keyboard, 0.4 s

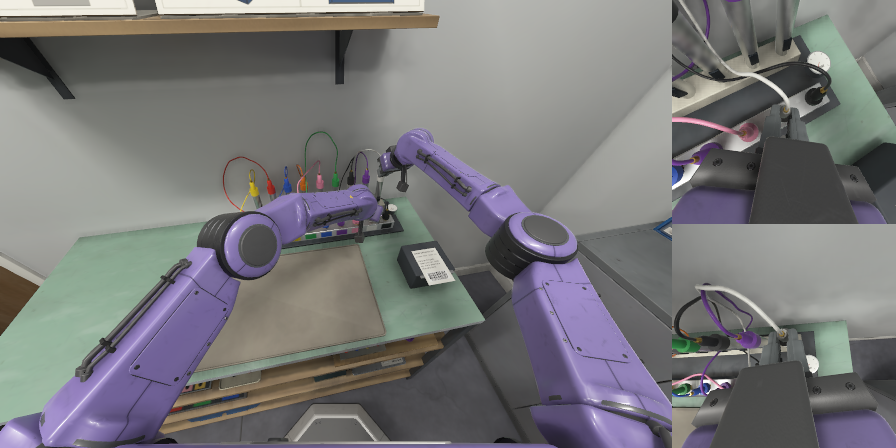R 164 434 670, -18 77 61, 96 1 28, 13. L 121 540 562, 29 77 57, 89 0 -45, 13. Base. Head 0 46. Camera 618, 0 72 70, 100 0 0

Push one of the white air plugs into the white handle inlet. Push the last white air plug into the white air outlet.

R> d7 r15 s23 z15 L> a4 r12 s16 z15
